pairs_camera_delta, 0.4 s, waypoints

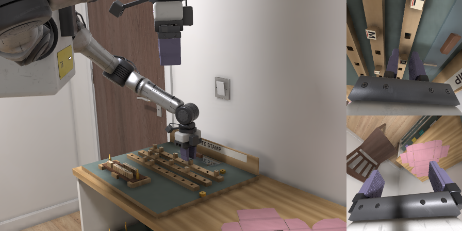R -8 -119 874, 4 96 26, -5 -26 96, 94. L 60 160 1732, 3 97 26, 80 -18 57, 24. Base. Camera 1513, -4 -96 -26

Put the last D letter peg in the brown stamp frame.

R: position x=+0 y=+0 z=+0 | L: position x=+0 y=+11 z=+3 rotation rx=+0.1 ry=+0.0 rz=-0.2 grip=-24 | base forward=+0 left=+0 turn_left=+0.0
